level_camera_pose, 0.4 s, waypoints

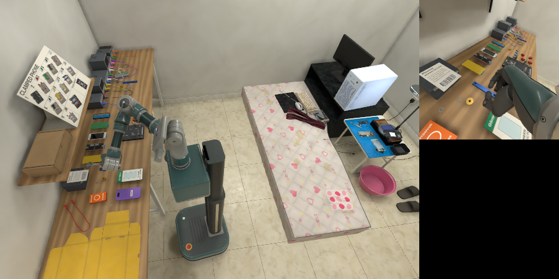R -638 1169 681, -40 92 -6, -31 -7 95, 1, tips 18 35 106, 19 59 108, 6 43 74, -10 40 66, -21 39 60. Base. Camera 1305, -1 80 60, 100 1 0
R340792420460592494469493595001t500500500i500500500m500500500r500500500l500500500 B500500500

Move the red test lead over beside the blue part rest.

R337799382471595486446496584001
